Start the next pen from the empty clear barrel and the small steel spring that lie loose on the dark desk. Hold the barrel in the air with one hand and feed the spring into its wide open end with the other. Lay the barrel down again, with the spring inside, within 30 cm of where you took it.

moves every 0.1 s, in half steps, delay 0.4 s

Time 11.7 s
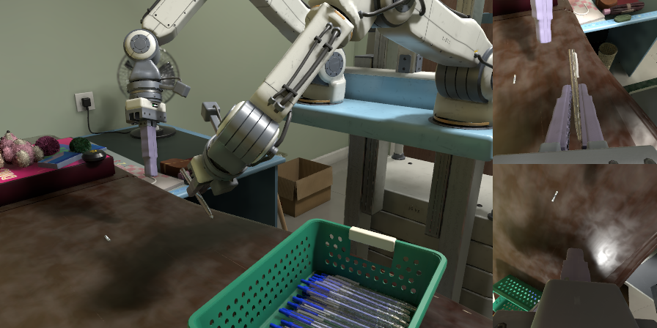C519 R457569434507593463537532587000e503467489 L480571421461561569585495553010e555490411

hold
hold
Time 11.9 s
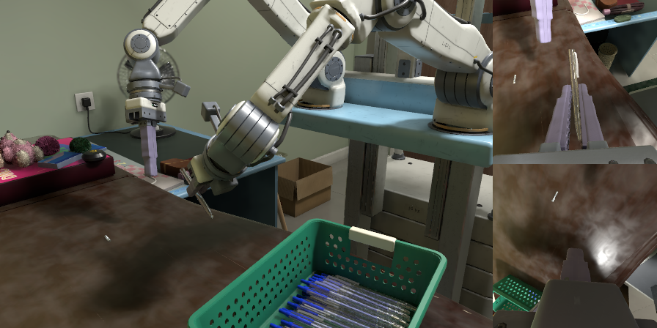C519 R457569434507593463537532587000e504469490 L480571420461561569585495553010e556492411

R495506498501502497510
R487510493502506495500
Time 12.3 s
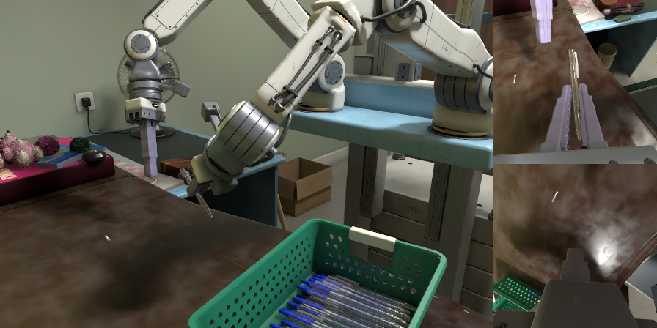C519 R457569434507593463537532587000e504470490 L480571420461561569585495553010e556492412

R446532469505528475500
R436540462508534471505
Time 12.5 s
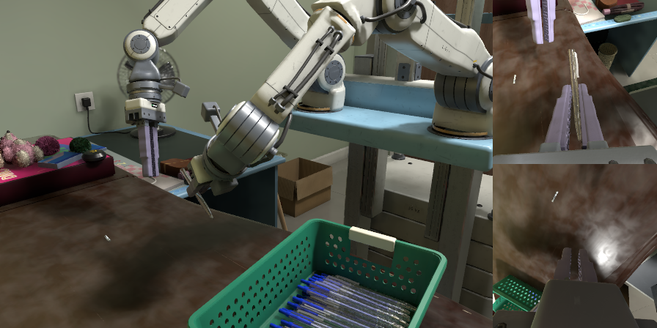C519 R456569434507593463538531587010e504470490 L480571420461561569585495553010e556492412

R433546460509536469500
R435550459509536469500
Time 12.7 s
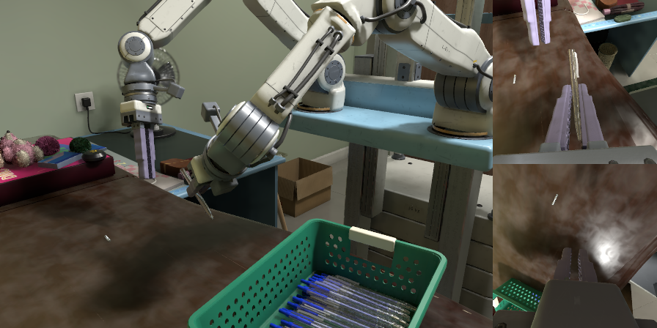C519 R454571432509593464543529585014e501474488 L480571420461561569585495553010e556492412

R445554461507534470500
R453554463507532474500
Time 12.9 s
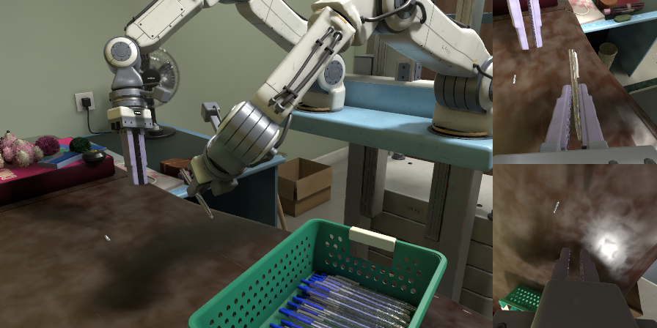C519 R450573430513593465550525583019e498477487 L480571420461561569585495553010e556492412

R465552471506528477500
R478548478504524482500
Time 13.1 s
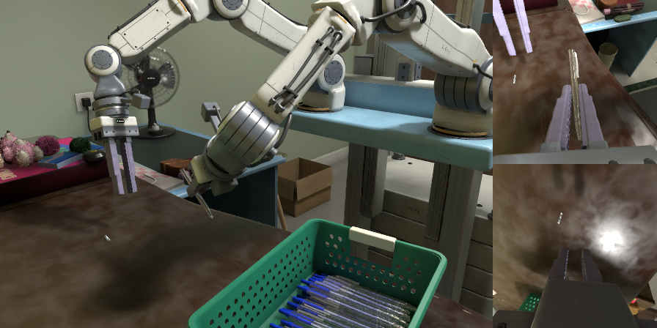C519 R445576427517592466560517578019e492486484 L480571420461561569585495553010e556492412

R488538486503516487500
R495530489
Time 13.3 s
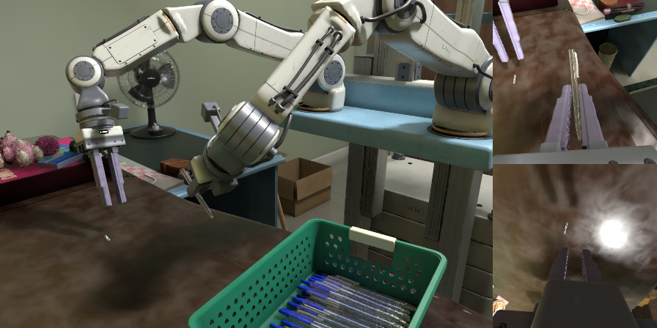C519 R439582423523591466571508570019e485504481 L480571420461561569585495553010e556492412

hold
hold
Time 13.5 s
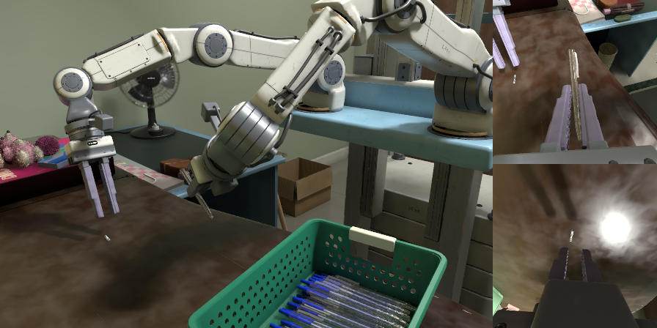C519 R437585421526591466575503566019e483510480 L480571420461561569585495553010e556492412

hold
R500502500
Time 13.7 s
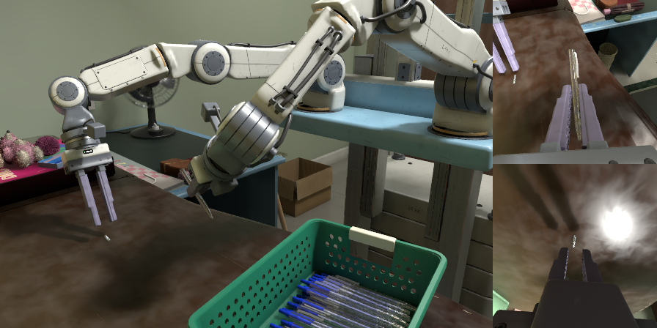C519 R437588420527590466578500563019e482519479 L480571420461561569585495553010e556492412

hold
hold
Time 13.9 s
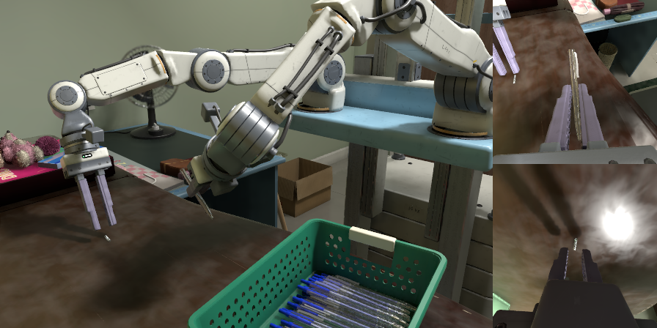C519 R436589420528590466578500562019e481523479 L480571420461561569585495553010e556492412

R500502500
R500504500
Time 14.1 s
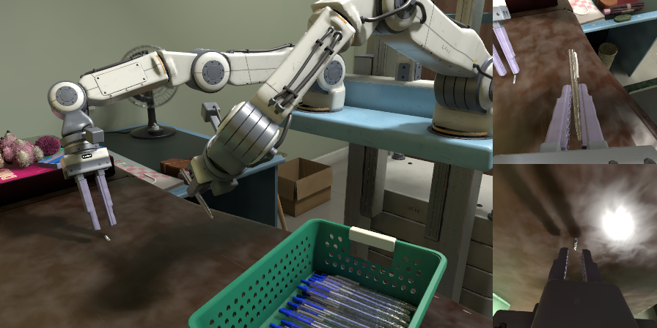C519 R436589420528590466578500562019e481524479 L480571420461561569585495553010e556492411

R500508500500504500500
R501512502
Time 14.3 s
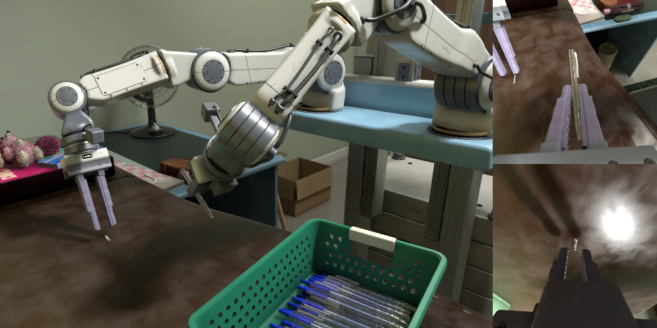C519 R436589420528590466578500562019e481523479 L480571420461561569585495553010e556492411

R500514500500506500500
R500516500
R500518500
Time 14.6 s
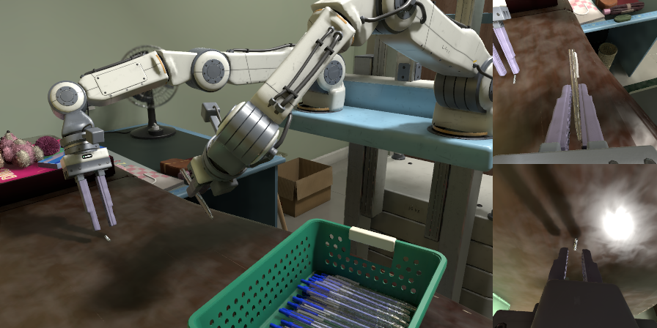C519 R436590420527590466578500562019e481523479 L480571420461561569585495553010e556492411

R500516500
R500516500
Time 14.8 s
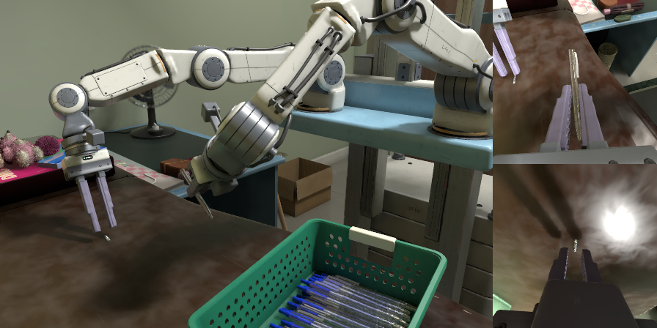C519 R436590420527590465579500561019e481522479 L480571420461561569585495553010e556492411

R498516501
R500516500
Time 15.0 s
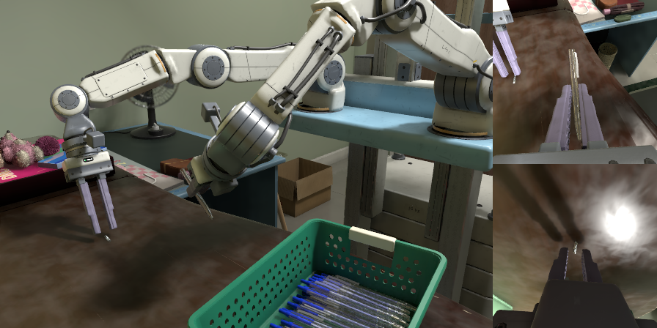C519 R436591420527590465580500560019e482521479 L480571420461561569585495553010e556492411

R500516500
R500516500
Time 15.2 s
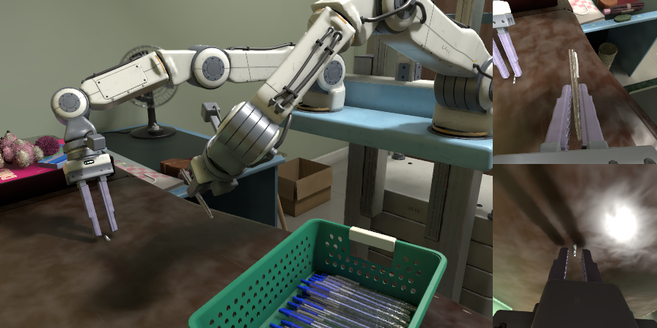C519 R436593420527590465580500560019e481522479 L480571420461561569585495553010e556492411

R500502500
hold
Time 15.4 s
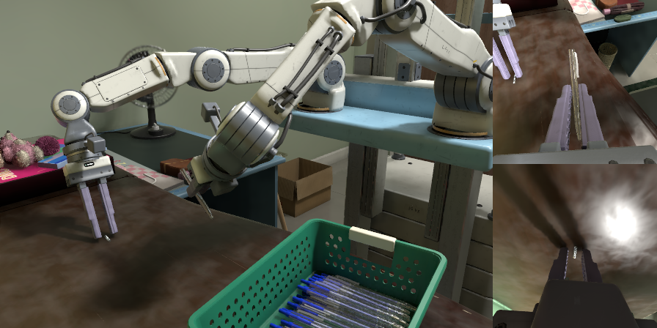C519 R436594420527590465580500560019e481523479 L480571420461561569585495553010e556492411

hold
hold
hold
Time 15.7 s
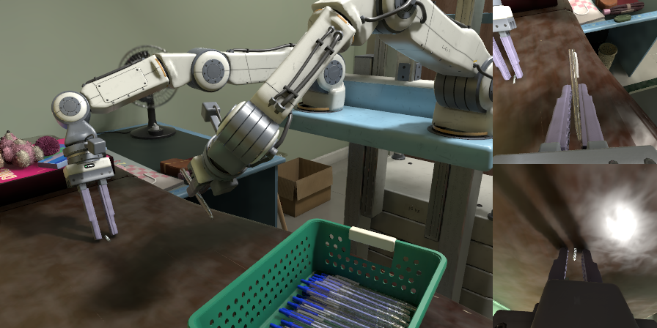C519 R436594420527590465580500560019e481523479 L480571421461561569585495553010e556492411

hold
R500502500500500500481
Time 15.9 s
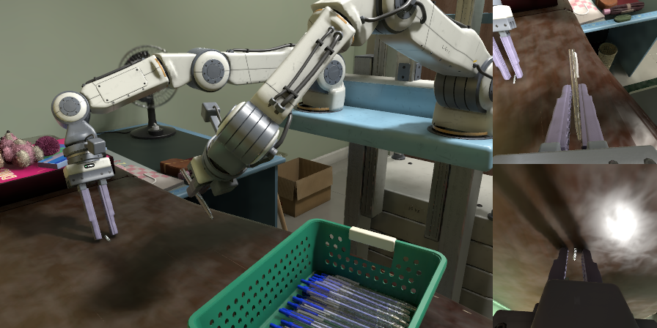C519 R436594420527590465580500560019e481523479 L480571420461561569585495553010e556492411

hold
hold
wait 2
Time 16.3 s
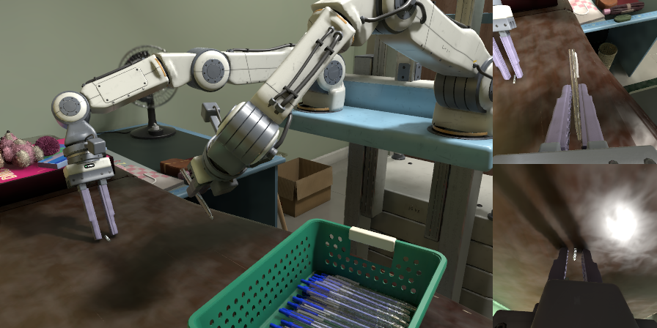C519 R436594420527590465580500560019e481523479 L480571420461561569585495553010e556492411

R500498500
R500492500
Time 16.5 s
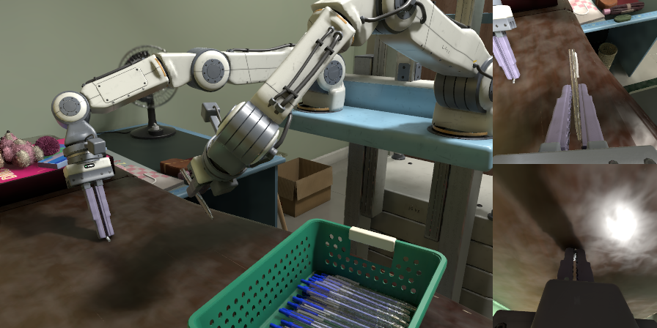C519 R436594420527590465580500560004e481523479 L480571420461561569585495553010e556492411

R500480500500498504500 L500498500503498501500
R500468500500494509500 L497494499505498502500
R502444499497482521500 L493486499513494503500
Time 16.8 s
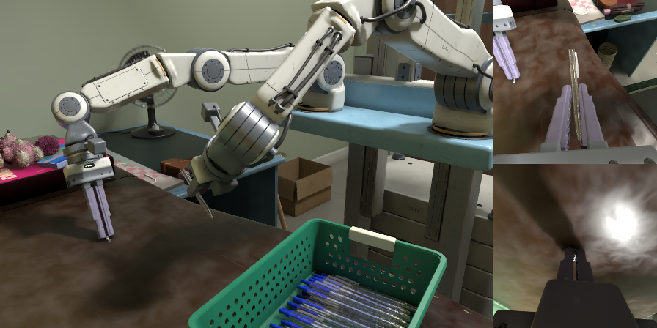C519 R436594420527590465580500560004e481523479 L480571420461561569585495553010e556492411

R504418500496466536500 L488476499521490503500
R510396502493452548500 L486464498530486503500
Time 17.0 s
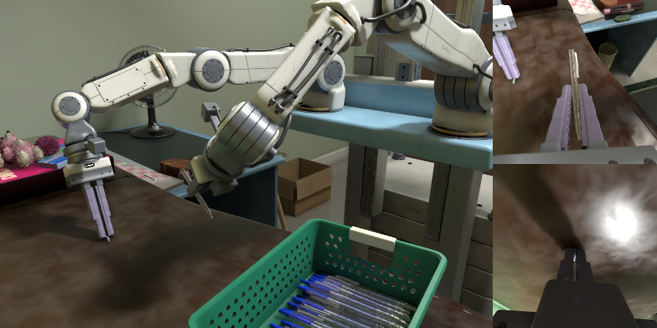C519 R436593420527590465580500560004e481522479 L480571420461561569585495553010e556492411

R514382502493444557500 L481454498536482504500
R519378502494442559500 L480450496541480506500
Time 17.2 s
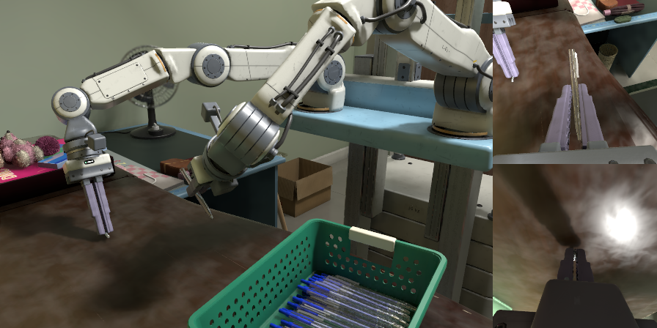C519 R436591420525590465579501561004e482519479 L480571420460560569585495553010e556492411

R522376500493440562500 L479448497544478507500
R525376501493440562500 L479446497544478507500
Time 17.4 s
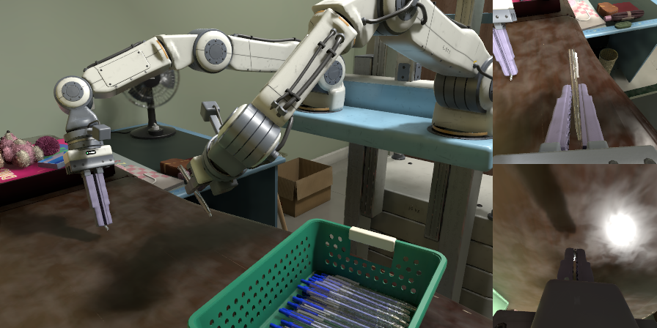C519 R436586420521592465575508566004e484510479 L479569420458557571583493555010e556493411

R527376500493440562500 L478446496544478507500
R530374498495440561500 L479444493543478505500
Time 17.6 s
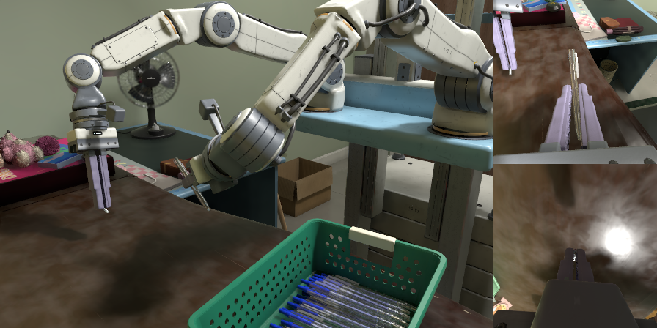C519 R437574420509593465557524578004e492490481 L478564420453547575580487558010e557494409

R534374496495440561500 L479446493544478507500
R538376495493440562500 L481448494541480506500
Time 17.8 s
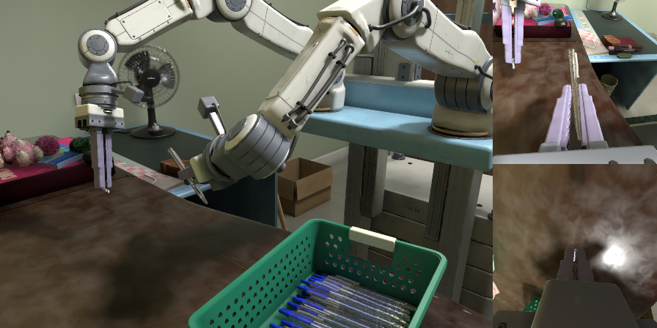C519 R439563420498593464538534586004e499479483 L476560420448537577577481561010e557495407

R543376496493440562500 L481454494538482505500
R549390495492446555500 L484460495534484505500
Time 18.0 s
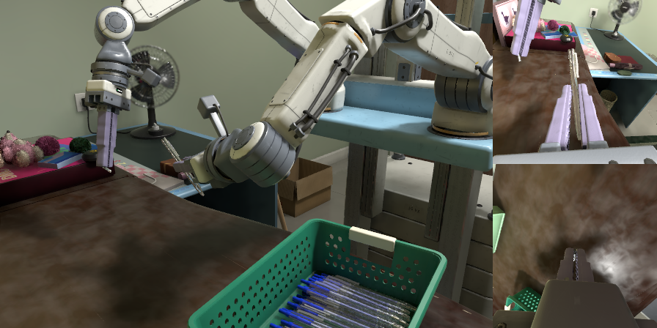C519 R441556420491592462522540589004e503474485 L475556420444529577574477563010e557496407

R558406495495452547500 L487468496527486504500
R555444497496466533500 L489476496520490504500
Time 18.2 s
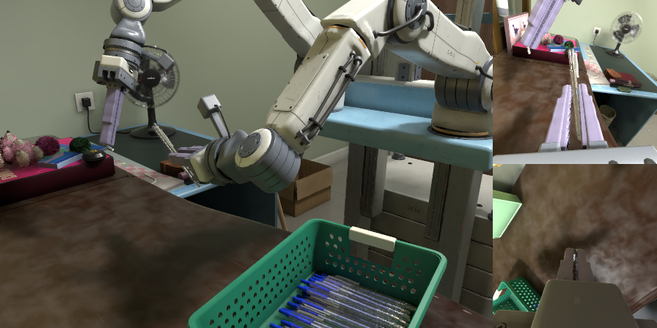C519 R444543419480588457494543590004e514463491 L472551419437516576570468564010e557496406

R547482499 L494484496513494503500
R533508499 L496492497508496503500
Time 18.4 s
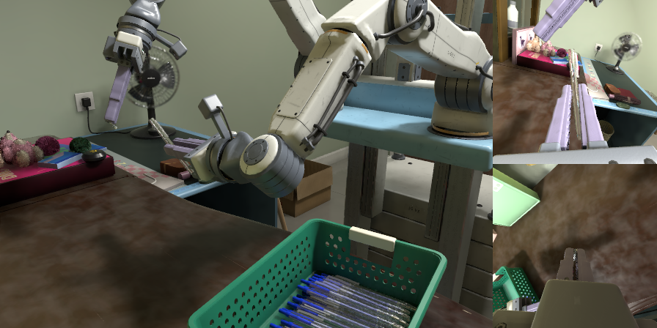C519 R446535419474584452477543587004e518460493 L471548419434509575568464564010e557496406

R520516499499498503500 L497498499504498500500
R511514499
